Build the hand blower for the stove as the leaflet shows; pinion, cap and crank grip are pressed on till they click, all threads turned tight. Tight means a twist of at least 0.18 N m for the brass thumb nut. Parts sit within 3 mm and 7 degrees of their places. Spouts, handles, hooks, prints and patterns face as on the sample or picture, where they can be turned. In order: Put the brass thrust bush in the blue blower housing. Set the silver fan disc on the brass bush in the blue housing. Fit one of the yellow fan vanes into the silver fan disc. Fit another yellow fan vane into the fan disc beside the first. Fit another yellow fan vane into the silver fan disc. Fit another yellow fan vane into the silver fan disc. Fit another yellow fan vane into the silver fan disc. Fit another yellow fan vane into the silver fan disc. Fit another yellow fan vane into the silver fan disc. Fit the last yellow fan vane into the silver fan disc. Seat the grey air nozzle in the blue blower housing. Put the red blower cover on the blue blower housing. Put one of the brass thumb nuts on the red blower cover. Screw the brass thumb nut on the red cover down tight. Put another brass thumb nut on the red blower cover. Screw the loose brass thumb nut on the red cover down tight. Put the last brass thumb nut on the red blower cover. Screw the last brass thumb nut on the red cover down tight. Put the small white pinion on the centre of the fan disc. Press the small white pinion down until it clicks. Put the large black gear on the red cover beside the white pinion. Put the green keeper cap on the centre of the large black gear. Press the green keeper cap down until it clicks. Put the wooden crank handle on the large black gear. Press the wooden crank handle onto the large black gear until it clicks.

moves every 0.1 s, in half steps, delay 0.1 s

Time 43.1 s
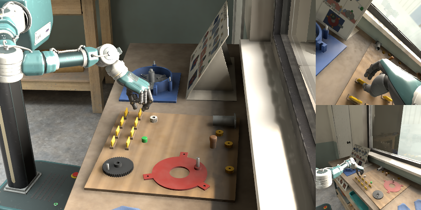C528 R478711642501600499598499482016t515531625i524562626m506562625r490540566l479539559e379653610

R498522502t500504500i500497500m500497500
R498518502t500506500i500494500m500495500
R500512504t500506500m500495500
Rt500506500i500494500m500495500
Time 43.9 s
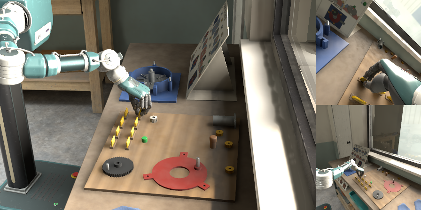C528 R478716642500600499598500483001t515538625i524554627m506554626r490540566l479539559e380654610

Rt501512495i498496497m500497497r500500497l501500497
hold
Rt501511496r500500497l501501497
Rt501509497i499495498r500500497l501500498
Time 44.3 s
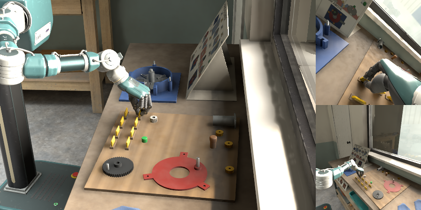C528 R478716642500600499598500483000t515540624i523554626m507555625r490540563l479539557e380654610

Rl500500498
Ri499494498r500500497l500500498
hold
Rr500501497l500501498
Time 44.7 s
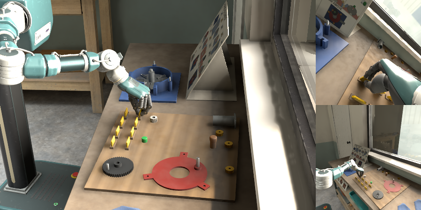C528 R478716642500600499598500483000t515540624i524555626m507555625r490540560l479540554e380654610

hold
R498494502
R500486504t502509497r499501498l500501499
R501476510498502500500
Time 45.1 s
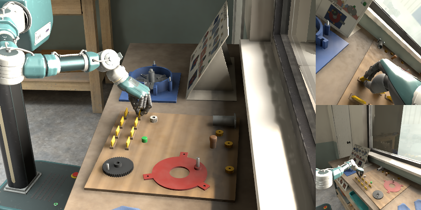C528 R478716642500600499598500483000t515540624i524554626m507555625r490541558l479540552e380654610

R502470522496506498500
R507466541494510498500e531486510
R512464561490514497500
R518468581486518497500m499496499r500501499l500501499
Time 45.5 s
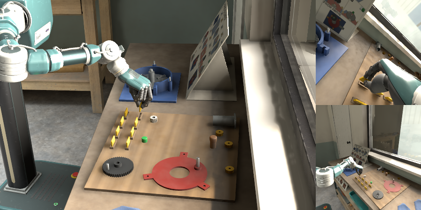C528 R479710647501600496597498478000t515540624i524554626m507555625r490542556l478541552e382652611

R521474596484524497500
R523476604482526495500e608490558
R523476608482526493500
R523476608482526493500
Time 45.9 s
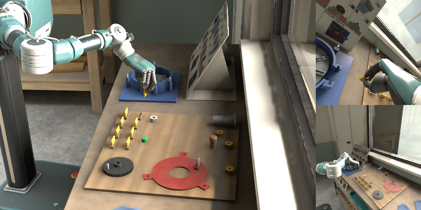C528 R484704666503599485592491463000t515540624i524554626m506555625r490543556l478542551e401651619

R523480608482526493500
R525482608483526491500e601496609
R523484608483526491500e592494619
R523484608483526489500e581482630
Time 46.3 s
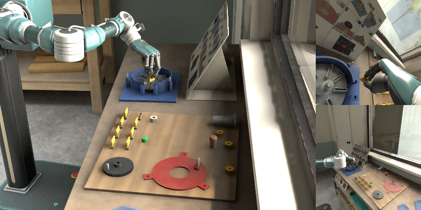C528 R490700687505596472583480448000t515540624i524554626m506555625r490543556l478542551e423650639

R523490608483526489500e571478639
R523496604483524487500e555478638
R521506596485520487500e541508631
R517522577487516489500
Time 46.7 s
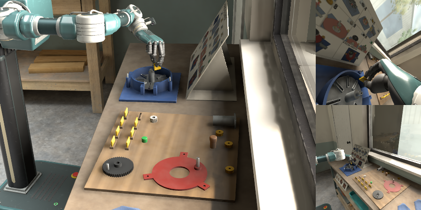C528 R495698708508591460570467437000t515540624i524554626m506555625r490543556l478542551e437646666

R512532559490514493500
R506538536494508496500
R503536520498504496500
R500530506
